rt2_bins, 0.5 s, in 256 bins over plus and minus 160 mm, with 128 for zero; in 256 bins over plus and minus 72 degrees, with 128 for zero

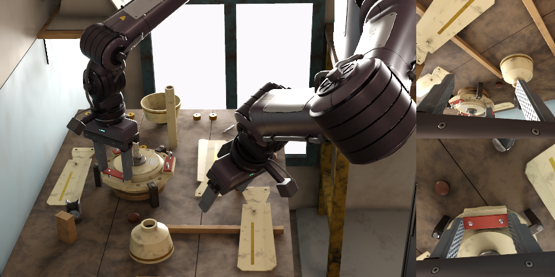R 576 -32 82, 0 0 -100, 87 -50 0, 57. L 340 150 147, 36 -35 -87, 70 71 0, 80. Base. Camera 286 1169 861, 7 -86 -50, -100 -6 -3

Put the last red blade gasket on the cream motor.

0 128 128 119 128 128 128 148 128 128 128 128 128 128 70 128 128 128
